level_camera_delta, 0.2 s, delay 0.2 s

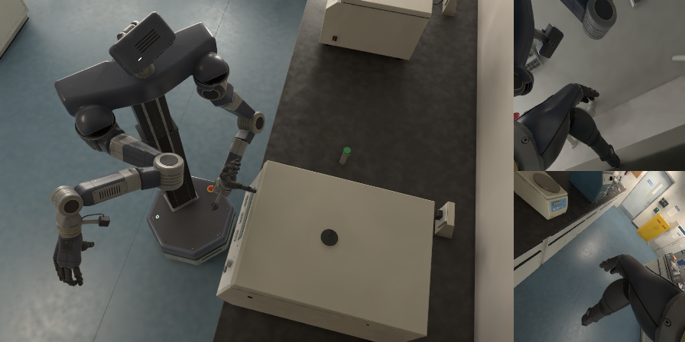R -497 1259 331, 0 100 0, -16 0 -99, 96, tips 15 -12 123, 21 106 124, 4 106 125, -13 107 122, -28 104 102. L -23 1327 644, 75 -55 -37, 52 83 -18, 96, tips 15 28 116, 21 -106 124, 4 -106 125, -13 -107 122, -28 -104 102. Camera 2638, 1 89 46, 100 -2 0

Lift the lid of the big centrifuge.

R499500501500500500500 L503475503497499492500t493450511
